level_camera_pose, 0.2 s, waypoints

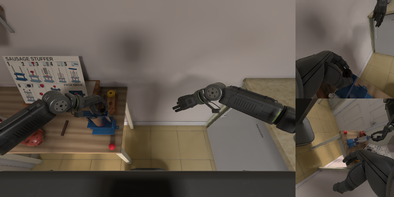R 182 596 327, -2 93 37, -95 10 -31, 60, tips 13 3 104, 20 75 106, 5 76 105, -9 34 55, -18 33 50. L -217 550 286, 25 96 -14, -50 1 -86, 21, tips 13 -21 105, 20 -55 105, 6 -55 106, -9 -36 47, -18 -35 43. Base. Head 0 57. Camera 790, 0 84 54, 100 0 0
R545649332498593537405510469060t500500500i500500500m500500500r500500500l500500500 L446637321525596486450501414021t500500500i500500500m500500500r500500500l500500500 B500500500 E500500

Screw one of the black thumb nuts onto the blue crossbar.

Ri500499500m500501500r500500499 L446638321522597487450499414006t501486497i499504499m499508497
